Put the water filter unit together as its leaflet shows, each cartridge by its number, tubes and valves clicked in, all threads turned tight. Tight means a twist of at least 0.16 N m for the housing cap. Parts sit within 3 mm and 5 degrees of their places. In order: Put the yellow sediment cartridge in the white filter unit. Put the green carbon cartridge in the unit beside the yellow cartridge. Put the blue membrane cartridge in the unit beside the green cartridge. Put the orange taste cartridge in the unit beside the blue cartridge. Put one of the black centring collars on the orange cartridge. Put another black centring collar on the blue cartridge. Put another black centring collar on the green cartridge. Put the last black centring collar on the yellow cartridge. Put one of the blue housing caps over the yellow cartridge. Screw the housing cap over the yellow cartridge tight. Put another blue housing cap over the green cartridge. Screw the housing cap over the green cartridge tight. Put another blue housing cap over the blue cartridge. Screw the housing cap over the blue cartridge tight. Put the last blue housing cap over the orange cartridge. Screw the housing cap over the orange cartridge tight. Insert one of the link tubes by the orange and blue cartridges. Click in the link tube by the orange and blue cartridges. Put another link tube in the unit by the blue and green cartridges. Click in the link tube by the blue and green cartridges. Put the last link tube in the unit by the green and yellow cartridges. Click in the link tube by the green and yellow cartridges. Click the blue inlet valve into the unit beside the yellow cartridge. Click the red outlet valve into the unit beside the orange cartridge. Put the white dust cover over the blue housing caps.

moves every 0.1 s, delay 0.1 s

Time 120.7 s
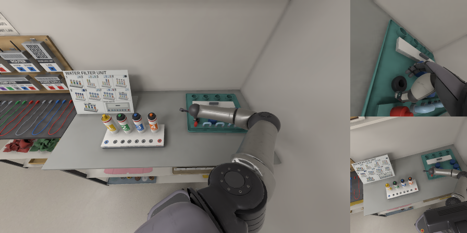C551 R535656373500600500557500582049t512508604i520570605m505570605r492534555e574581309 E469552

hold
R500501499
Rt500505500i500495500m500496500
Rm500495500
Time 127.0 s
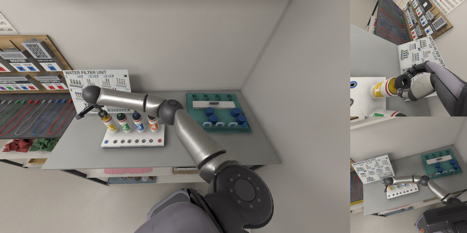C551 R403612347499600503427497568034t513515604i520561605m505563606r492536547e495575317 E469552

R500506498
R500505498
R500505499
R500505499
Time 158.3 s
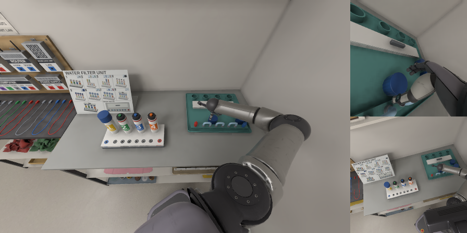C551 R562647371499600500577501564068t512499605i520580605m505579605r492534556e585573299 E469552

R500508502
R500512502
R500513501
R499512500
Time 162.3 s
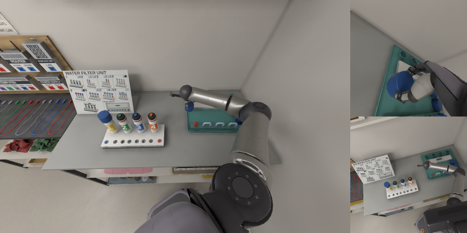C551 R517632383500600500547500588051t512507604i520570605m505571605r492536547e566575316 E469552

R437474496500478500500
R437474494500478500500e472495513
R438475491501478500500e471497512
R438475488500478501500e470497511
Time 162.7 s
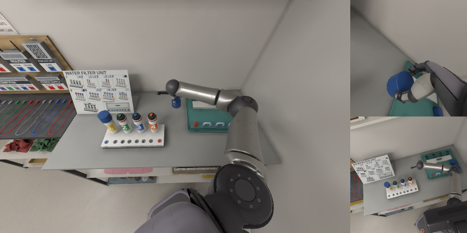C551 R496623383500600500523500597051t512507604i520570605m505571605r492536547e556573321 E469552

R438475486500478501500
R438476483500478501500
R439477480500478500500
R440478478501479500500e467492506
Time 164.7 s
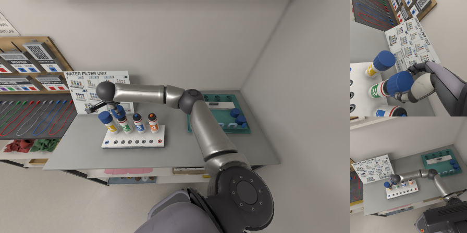C551 R424607349500600500447500585051t512507604i521570605m505571605r492536547e512569324 E469552

hold
hold
R501499498
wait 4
R499503499500500501500
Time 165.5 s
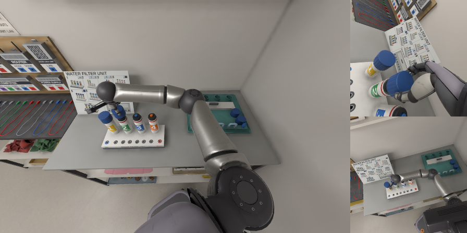C551 R424607348500600500447500585051t512507604i521570605m505571605r492536547e512569324 E469552

R498507498500500502500
R499510498t503522497m499488498
R499511498
R499511499
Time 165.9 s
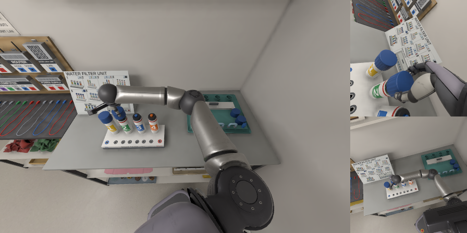C551 R423609348498600500447500585051t513507604i521570605m505571605r492536547e513570324 E469552

R500511499
R500510499
R500509499500501500500
R500506499501508500500
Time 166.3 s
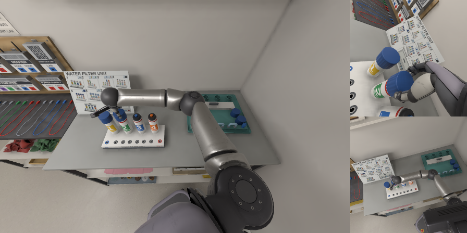C551 R423613348498600499447500585051t514507605i521570605m504570605r492536547e513572324 E469552

R500503499501515500500e490504497
R500501498500521500500
R500500499500524500500
R500499499500524500500t500523497i498489499m501490498
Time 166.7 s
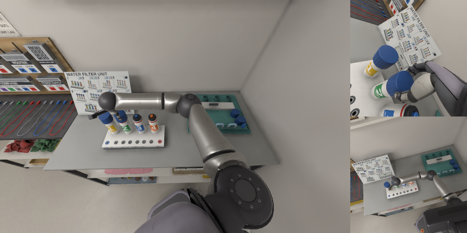C551 R424616348498600500463499593050t514507605i521569605m504570605r492536547e510574324 E469552

R500499499500522500500t500517498i498492499m501492498
R500499499500515500500t500506500i500497500m500497500
Rt501499500i500501500m499500500
Rt501498500i500502500m499502500
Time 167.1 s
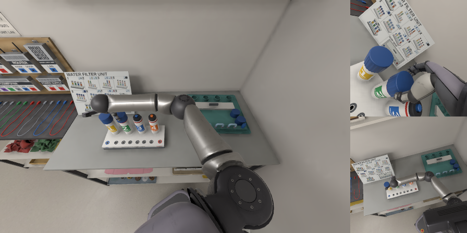C551 R424616348498600501486499599052t512506604i521570605m505570605r492536547e505573322 E469552

Rt501497500i500504500m500503500
Rt501496500i500504500m500504500
Rt500496500i500505500m501505500r500498504
Rt500499500i499503500r500499504
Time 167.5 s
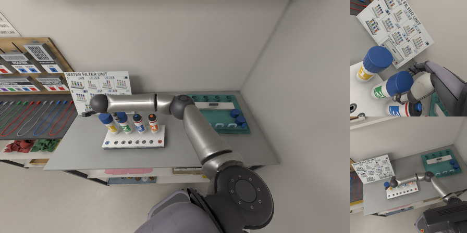C551 R424616348498600501487499599059t513502604i521574605m504574605r492536547e504573322 E469552

R503499497500499500500i499502500r500499504
R518499491500495500500t499501500r500499504
R533499483500491500500r500499504e541502512
R536499473500488500500e543505511
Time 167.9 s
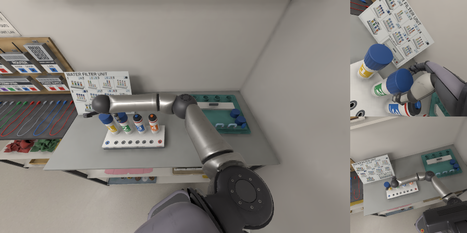C551 R427616347498600501484499599063t513501604i520578605m505577605r492534553e507573322 E469552

R527500464500486499500
R503499459500486499500i500492501r500500501
R479500460500485499500i501491501
R460500473500485499500i503494501
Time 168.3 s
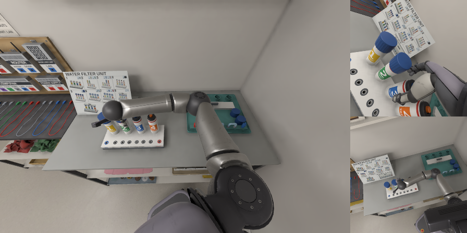C551 R434615336499600501470499595062t512502604i516576605m505577605r492534555e517573325 E469552

R453501492500484499500i504501500e470500493
R460503515500485499500i502502500e478502494
R475504533499486499500i501503500m502510501e490504497
R499504544499491500500m501511501e507504502
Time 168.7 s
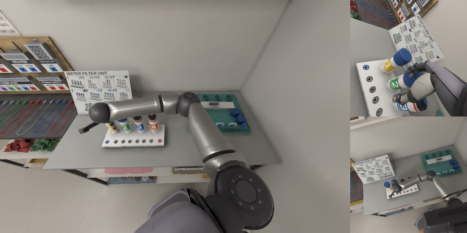C551 R421614334499600501453499588057t512502604i520574606m506569605r492534555e509572324 E469552

R520503545m500511500e523504506
R540501533500499500500
R549500514m497500500
R543500489i498497500m498497500
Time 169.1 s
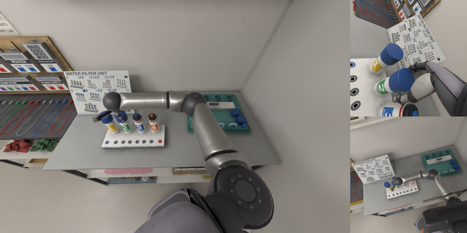C551 R428616347500600500447499585068t512502604i522582605m507582605r492534555e515573324 E469552

R529500468i498492501m499496500e528502502
R503500455i499490501m500495500
R478500454i501491501
R457501467500499500500i503495500
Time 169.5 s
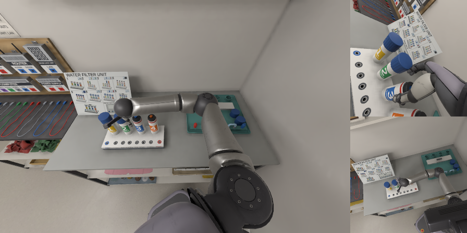C551 R436617338499600501448499585061t512502604i516573605m505578605r492534555e524575326 E469552

R448502488i503502500
R455503513i502503500m502508501e461504492
R471504534i501504500m502512501
R499504544m500513501
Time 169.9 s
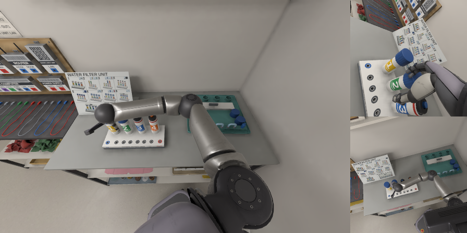C551 R422616335500600501447499585057t512502604i520574606m506569604r492534555e512574325 E469552

R523502545i500502500m499511501
R542500529m498505500
R549499508m497499500e547503507
R540499484m499496500
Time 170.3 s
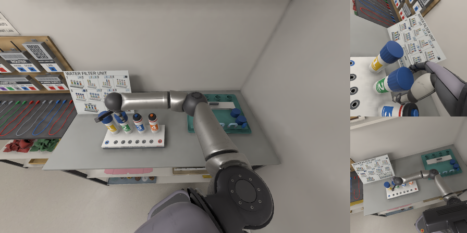C551 R429617347500600501447499585069t512502604i521583605m506583605r492534555e516573324 E469552

R527498466i499491501m499495500
R516493464i500489501m500495500
R510487474i501488501
R505486504i502493501
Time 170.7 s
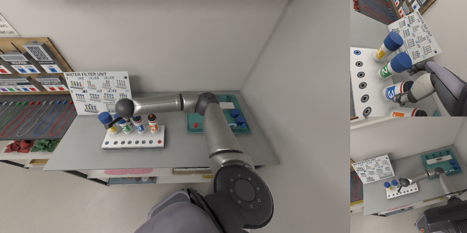C551 R438617339499600501448499585063t512502604i519576605m505578605r492534555e526574326 E469552

R500490532i501501500e502499500
R484497541i501504500
R468503534
R457509514
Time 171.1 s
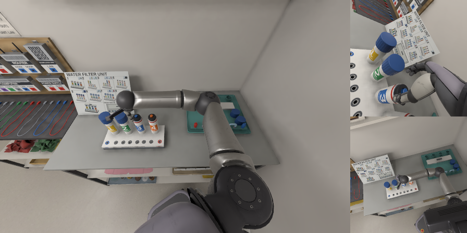C551 R436614348500600500448500585062t512502604i520575605m505577605r492534555e526573326 E469552

R456514497
R469511490
R484506492
hold
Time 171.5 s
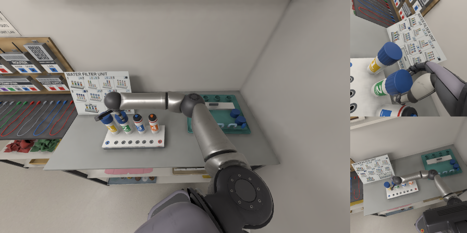C551 R424618348500600500447500585062t512502604i520576605m505577605r492534555e514574325 E469552

hold
hold
Rt500505500i500495500m500495500
hold
Rt500505500i500495500m500495500
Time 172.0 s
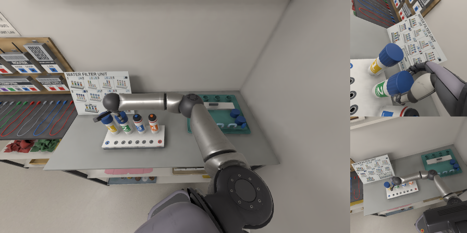C551 R423618348500600501447499585061t512502604i520576605m505576605r492534555e512574324 E469552

Rt500505500i500495500m500495500
Rt500499500i500495500m500495500
Rt500501500i500499500m500499500
Rt500507500i500498500m500498499r500500499
Rt501514500i499496500m500496499r500500497
Rt501517499i499494500m500494499
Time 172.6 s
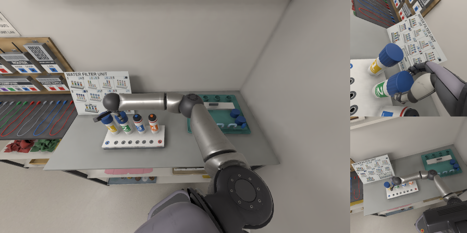C551 R423618348500600501447499585053t513506604i520571605m505571605r492534555e512574324 E469552

Rt501515499i499493500
R500499499500504500500t501515499i500492500m500492499r500500498
R500499500500512500500r500500498
R500499500500519500500r500500498
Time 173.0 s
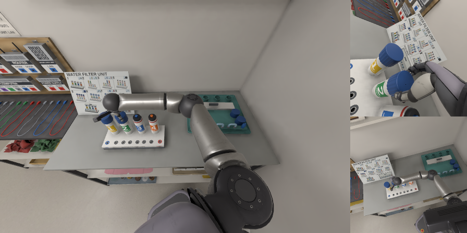C551 R423618348500600500449499586051t512507605i520570606m505571605r492534552e512574324 E469552

R500499500500524500500
R500499499500525500500i498493499r500500498
R501499499500525500500e479503493
R501499499500524500500t505515499r500500498
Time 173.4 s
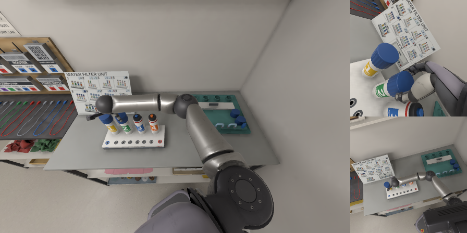C551 R423618348499600500474500597051t510507605i521570605m506571605r492534550e507573323 E469552

R501499499500523500500
R501499499501520500500t508515499r500501499
R501499499501515500500
R501499499500500500500
